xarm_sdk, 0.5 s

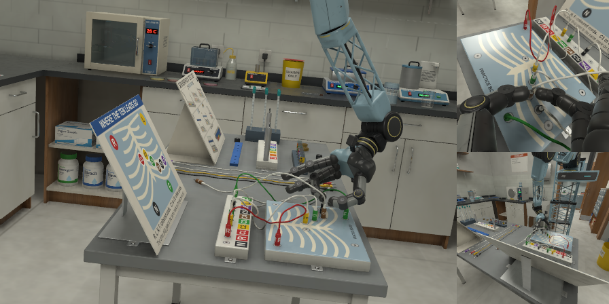R 450 -148 869, 62 47 -63, 66 -74 11, 8, tips 0 -17 157, 30 116 164, 0 14 159, -30 119 162. Camera 908 1138 1298, -15 -96 -24, -99 13 9
arm.set_servo_cartesian([450.2, -148.0, 868.5, 170.4, -50.6, 49.4])
arm.set_gripper_position(45)
arm.move_thumb(0.0, -17.5, 157.5)
arm.move_index(30.3, 115.7, 164.2)
arm.move_middle(0.0, 13.9, 158.9)
arm.move_ring(-30.3, 118.7, 161.9)

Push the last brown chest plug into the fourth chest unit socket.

arm.set_servo_cartesian([419.0, -176.2, 900.2, 170.2, -50.6, 49.6])
arm.set_gripper_position(92)
arm.move_thumb(0.0, -21.3, 158.0)
arm.move_index(30.3, 124.5, 156.9)
arm.move_middle(0.0, 19.3, 160.0)
arm.move_ring(-30.3, 125.2, 157.0)
